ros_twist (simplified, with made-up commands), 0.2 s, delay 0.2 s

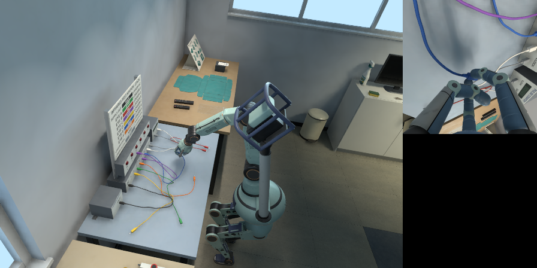R 434 -90 71, 33 -24 -91, 70 -59 41, 18, tips 0 27 106, 11 3 144, -12 3 144. Base. Camera 212 1174 1236, 6 -79 -61, -98 -16 10

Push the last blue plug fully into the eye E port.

twist: {linear: {x: 0.003, y: -0.013, z: 0.044}, angular: {x: 0.07, y: -0.01, z: 0.12}}
gripper: {position: 0.003}
thumb: {thumb_x: 0.000, thumb_y: 0.000, thumb_z: 0.000}
index: {index_x: 0.000, index_y: 0.000, index_z: 0.000}
middle: {middle_x: 0.000, middle_y: 0.000, middle_z: 0.000}
cmd_vel: {linear: {x: 0.000, y: 0.000}, angular: {z: 0.00}}
